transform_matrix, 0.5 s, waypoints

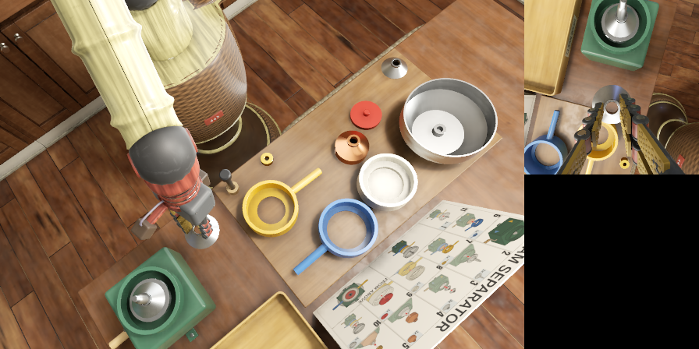R 527 -179 239, 6 -15 -99, -93 -38 0, 25. Camera 764 -96 939, -34 10 -94, 54 83 -11
matrix: 0.373 -0.926 0.057 0.527 -0.914 -0.377 -0.151 -0.179 0.161 0.004 -0.987 0.239; gripper: 0.025

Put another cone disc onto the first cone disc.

matrix: 0.063 -0.998 0.001 0.573 -0.984 -0.062 -0.169 -0.349 0.168 0.010 -0.986 0.261; gripper: 0.017
